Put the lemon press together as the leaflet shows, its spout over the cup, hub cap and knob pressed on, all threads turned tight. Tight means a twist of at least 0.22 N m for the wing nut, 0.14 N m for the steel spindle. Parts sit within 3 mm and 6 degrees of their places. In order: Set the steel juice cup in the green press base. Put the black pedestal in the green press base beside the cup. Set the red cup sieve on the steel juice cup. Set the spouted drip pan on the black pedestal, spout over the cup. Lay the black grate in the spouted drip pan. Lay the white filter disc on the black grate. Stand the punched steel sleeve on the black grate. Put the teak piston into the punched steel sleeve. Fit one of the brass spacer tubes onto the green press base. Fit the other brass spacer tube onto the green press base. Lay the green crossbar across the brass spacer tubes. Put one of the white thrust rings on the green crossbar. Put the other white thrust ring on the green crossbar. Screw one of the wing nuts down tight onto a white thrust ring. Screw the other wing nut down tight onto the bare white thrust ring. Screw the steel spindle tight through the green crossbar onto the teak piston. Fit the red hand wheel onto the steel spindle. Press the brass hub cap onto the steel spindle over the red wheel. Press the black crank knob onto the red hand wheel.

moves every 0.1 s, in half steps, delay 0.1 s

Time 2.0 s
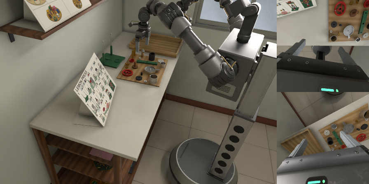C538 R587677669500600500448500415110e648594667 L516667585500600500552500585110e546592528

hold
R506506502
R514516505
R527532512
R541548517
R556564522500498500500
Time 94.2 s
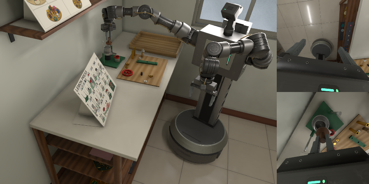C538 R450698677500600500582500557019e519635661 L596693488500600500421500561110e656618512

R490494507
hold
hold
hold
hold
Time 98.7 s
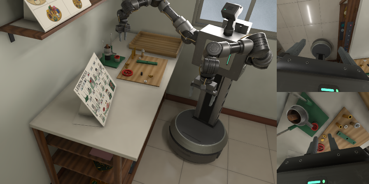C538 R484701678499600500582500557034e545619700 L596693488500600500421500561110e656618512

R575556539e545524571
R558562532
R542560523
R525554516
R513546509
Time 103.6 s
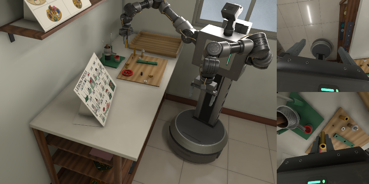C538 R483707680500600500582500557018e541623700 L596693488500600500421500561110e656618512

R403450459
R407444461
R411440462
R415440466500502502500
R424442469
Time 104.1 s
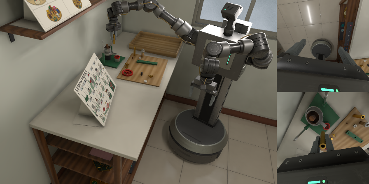C538 R457693669501600499582500557018e523626659 L596693488500600500421500561110e656618512

R436450475500500502500
R455462483
R471472492500500502500e486536497
R484482497e494518502
Re498506504
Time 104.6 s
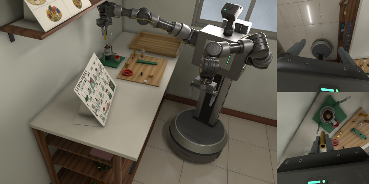C538 R445683664500600500582500557018e517638650 L596693488500600500421500561110e656618512

hold
R500498502500500500500
hold
hold
hold
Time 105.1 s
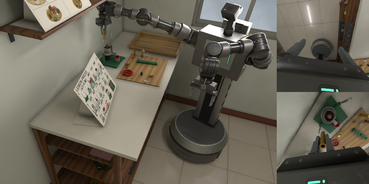C538 R444682664500600500582500557018e517639651 L596693488500600500421500561110e656618512

R502498500
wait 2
R496498496
R489500493e494516502
R485502491e492522507
R485500491500500500500e495520508
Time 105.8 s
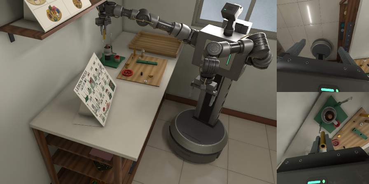C538 R443683663500600500583500557018e516642651 L596693488500600500421500561110e656618512

R489502493e495516508
R494502494e498506506
R498506498e500498504
R500506498e502490502
R500508500e504486500
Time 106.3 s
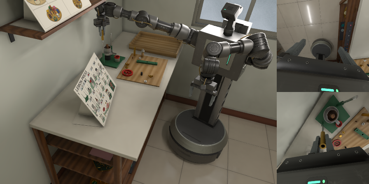C538 R440684661500600500582500557018e516644653 L596693488500600500421500561110e656618512

R502510500e506482500
R502520500e506480500
R502532500e506482502
R500542500e504488502
R500548500
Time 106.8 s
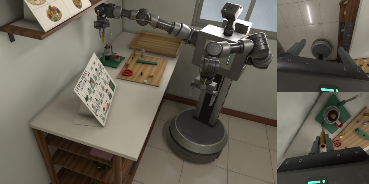C538 R441689661500600500583500556018e517640653 L596693488500600500421500561110e656618512

R500552500
R502552500
R502552500
R502550500
R500550500
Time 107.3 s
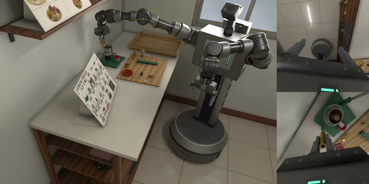C538 R441702661500600500582500557018e517640654 L596693488500600500421500561110e656618512

R500548500
R502536500
R502522500
R502510500
hold
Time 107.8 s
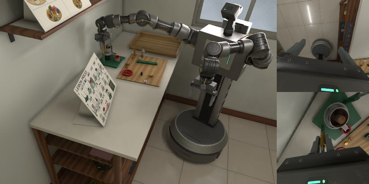C538 R440713661500600500582500557018e516643655 L596693488500600500421500561110e656618512

hold
R500500500500500500510
R500500500500500500508
hold
hold
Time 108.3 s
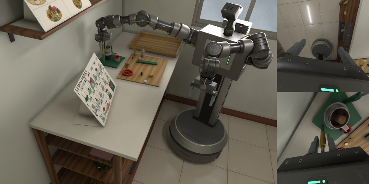C538 R440713661500600500582500557028e516644655 L596693488500600500421500561110e656618512

R502494500
R502474500
R500448500
R500424500
R502414498
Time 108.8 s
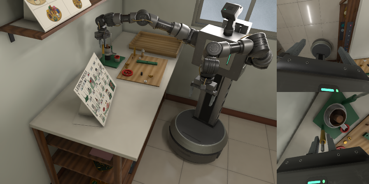C538 R440705661500600500582500557026e517641654 L596693488500600500421500561110e656618512

R502420498
R502434502
R511462509
R525486516
R544500527
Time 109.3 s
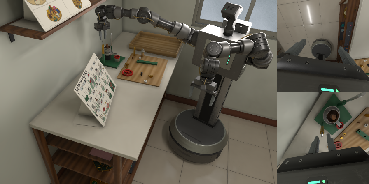C538 R442691662500600500583500556026e518637653 L596693488500600500421500561110e656618512

R563502538500500500508
R580508550
R590516556
R593526560
R592532558
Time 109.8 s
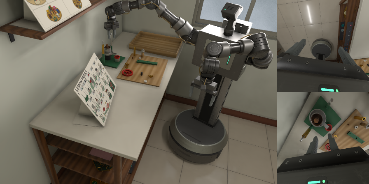C538 R460694673499600499582501557034e530617665 L596693488500600500421500561110e656618512

R590538558
R590544556
R590546556
R588546556
R588546556
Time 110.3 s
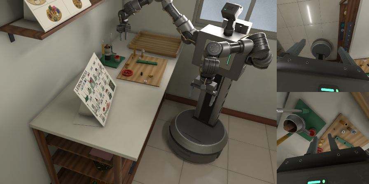C538 R483704688499600500582501557034e544608685 L596693488500600500421500561110e656618512

R586548552
R576548547
R563546540
R546540529
R532534520
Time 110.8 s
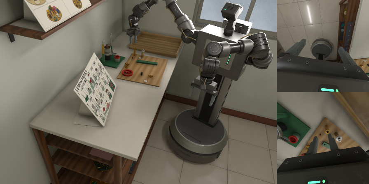C538 R502717700500600500582501557034e555608700 L596693488500600500421500561110e656618512

R515524509
R506516504
hold
R500502500
hold
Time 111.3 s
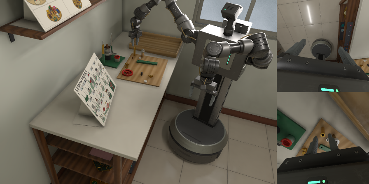C538 R504721702500600500582500557034e555611703 L596693488500600500421500561110e656618512

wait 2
R500518500
R500536498
R500550498
R500554500e472530502
R500550500e474528502
